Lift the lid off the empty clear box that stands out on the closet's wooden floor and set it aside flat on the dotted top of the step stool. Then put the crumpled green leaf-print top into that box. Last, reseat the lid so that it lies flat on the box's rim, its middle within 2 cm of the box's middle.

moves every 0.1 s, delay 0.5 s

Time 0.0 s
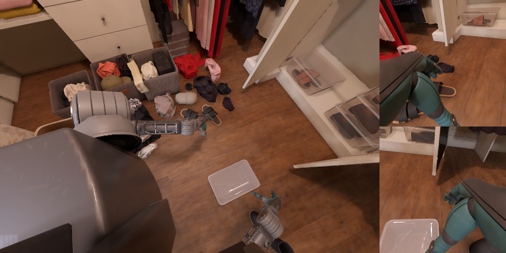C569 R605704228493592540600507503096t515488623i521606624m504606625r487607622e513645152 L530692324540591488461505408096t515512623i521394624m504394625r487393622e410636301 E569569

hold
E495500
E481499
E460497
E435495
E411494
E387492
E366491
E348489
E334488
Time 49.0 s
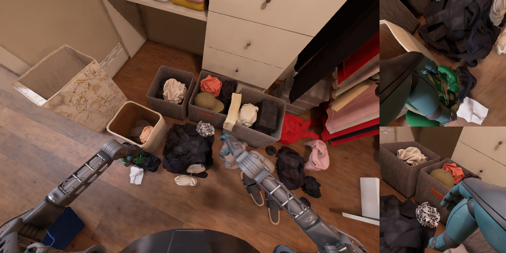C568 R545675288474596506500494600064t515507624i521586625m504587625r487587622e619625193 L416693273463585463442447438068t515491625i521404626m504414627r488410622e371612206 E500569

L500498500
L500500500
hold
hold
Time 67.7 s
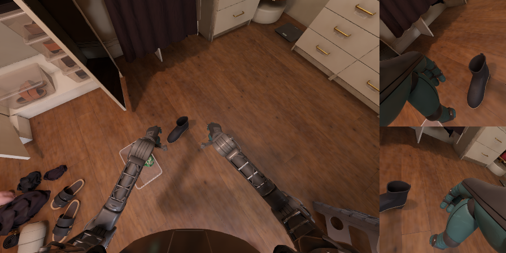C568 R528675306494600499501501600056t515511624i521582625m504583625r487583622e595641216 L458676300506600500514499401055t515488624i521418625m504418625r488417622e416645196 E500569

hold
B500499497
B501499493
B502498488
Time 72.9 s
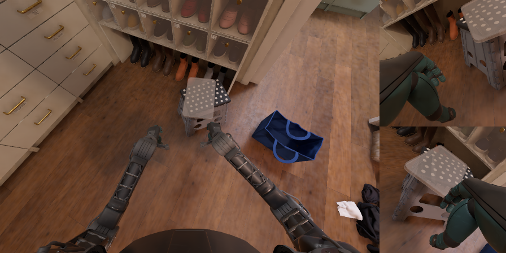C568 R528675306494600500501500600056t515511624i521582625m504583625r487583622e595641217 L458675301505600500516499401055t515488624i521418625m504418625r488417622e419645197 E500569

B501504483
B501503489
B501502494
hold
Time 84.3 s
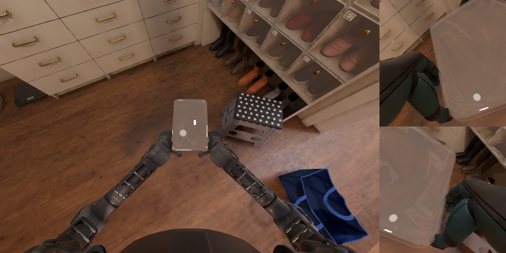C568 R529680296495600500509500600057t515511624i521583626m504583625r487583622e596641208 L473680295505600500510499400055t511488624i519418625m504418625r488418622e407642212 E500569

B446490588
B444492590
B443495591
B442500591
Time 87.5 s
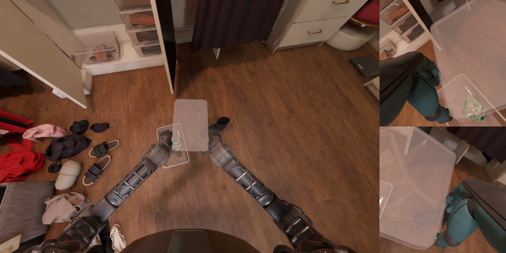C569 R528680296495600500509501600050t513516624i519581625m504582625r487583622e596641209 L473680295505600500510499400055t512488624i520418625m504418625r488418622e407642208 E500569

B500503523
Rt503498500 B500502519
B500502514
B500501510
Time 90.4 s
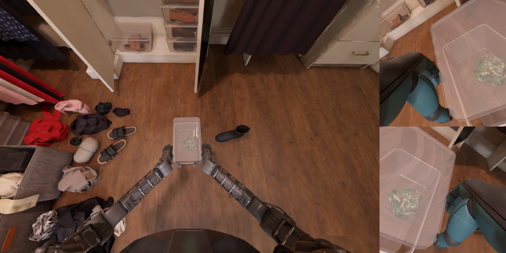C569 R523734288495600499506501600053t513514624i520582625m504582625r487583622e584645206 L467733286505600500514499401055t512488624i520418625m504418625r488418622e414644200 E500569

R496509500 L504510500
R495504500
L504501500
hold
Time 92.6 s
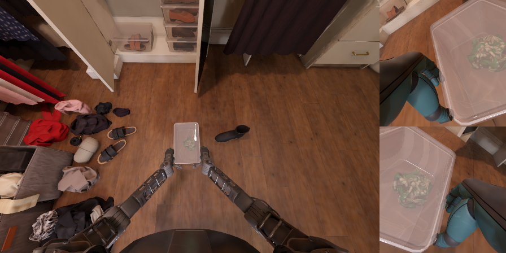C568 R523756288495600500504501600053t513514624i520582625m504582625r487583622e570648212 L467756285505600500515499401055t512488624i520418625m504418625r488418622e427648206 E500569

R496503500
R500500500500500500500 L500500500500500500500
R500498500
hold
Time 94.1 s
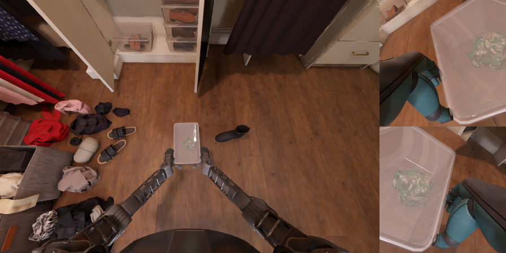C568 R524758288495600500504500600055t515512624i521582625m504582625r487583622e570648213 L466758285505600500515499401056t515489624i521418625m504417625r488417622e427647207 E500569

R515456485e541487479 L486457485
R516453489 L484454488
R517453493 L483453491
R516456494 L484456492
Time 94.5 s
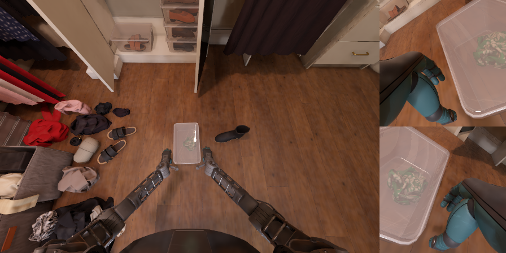C568 R529751285495600500504500600063t515508624i521586625m504586625r487586622e580647205 L460751282505600500515499401063t515492624i521415625m504414625r488414622e417645199 E500569

R512466494 L488467494
R508478495 L492478495
R505490499 L496489498
R502497501
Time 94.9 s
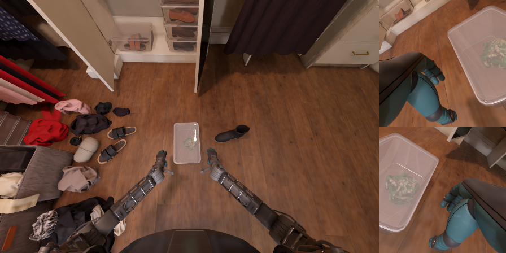C569 R536733280495600500504500600063t515508624i521586625m504586625r487586622e596641197 L454733275505600500515499401063t515492624i521414625m504414625r488414622e403638190 E500569

hold
hold
hold
hold
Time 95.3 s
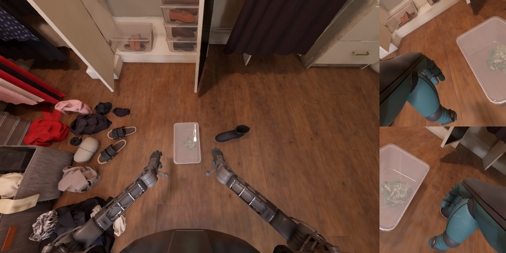C569 R540721278495600500504500600063t515508624i521586625m504586625r487586622e603637194 L450720273505600500515499401063t515492624i521414625m504414625r488414622e396634187 E500569

hold
hold
hold
hold
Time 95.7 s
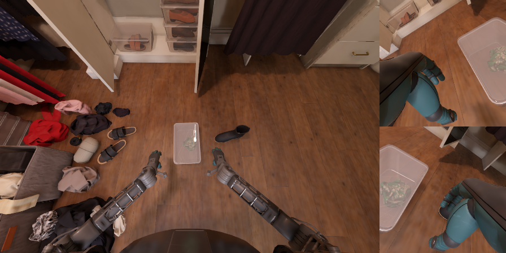C568 R541720278495600500504500600063t515508624i521586625m504586625r487586622e603637194 L450720273505600500515499401063t515492624i521414625m504414625r488414622e396634187 E500569

hold
hold
hold
hold
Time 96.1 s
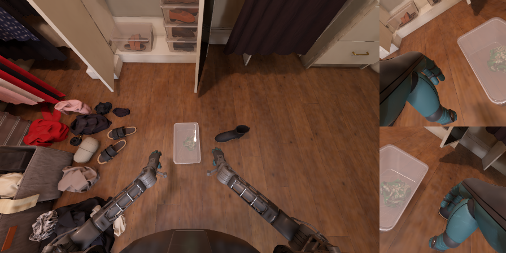C568 R541720278495600500504500600063t515508624i521586625m504586625r487586622e603637194 L450720273505600500515499401063t515492624i521414625m504414625r488414622e396634187 E500569

hold
hold
hold
hold
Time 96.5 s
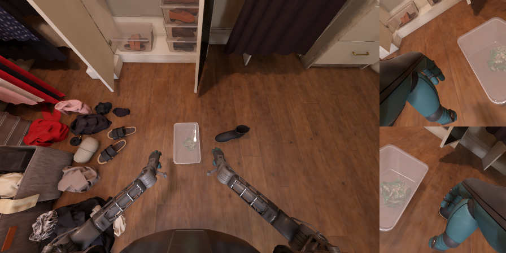C569 R541720278495600500504500600063t515508624i521586625m504586625r487586622e603637194 L450720273505600500515499401063t515492624i521414625m504414625r488414622e396634187 E500569

done
